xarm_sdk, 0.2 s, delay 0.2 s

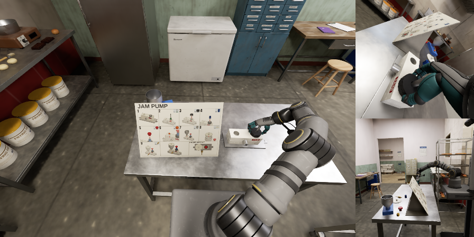R 486 -248 896, 0 -1 -100, 29 96 -1, 49, tips 13 9 104, 20 71 105, 5 70 105. Base. Head 2 50. Camera 17 161 1546, 64 2 -77, 3 -100 0
arm.set_servo_cartesian([486.2, -247.7, 896.4, -179.6, -0.1, 163.1])
arm.set_gripper_position(518)
arm.move_thumb(12.5, 9.2, 104.4)
arm.move_index(19.8, 71.3, 105.5)
arm.move_middle(5.3, 70.5, 105.3)
base.move(0.0, 0.0, 0.0)
head.move(2.0, 49.9)

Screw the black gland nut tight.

arm.set_servo_cartesian([485.9, -248.0, 896.9, -179.7, 0.1, 135.2])
arm.set_gripper_position(335)
arm.move_thumb(14.5, 35.1, 99.4)
arm.move_index(18.9, 58.4, 104.5)
arm.move_middle(5.4, 56.0, 102.3)
base.move(-0.1, 0.0, 0.0)
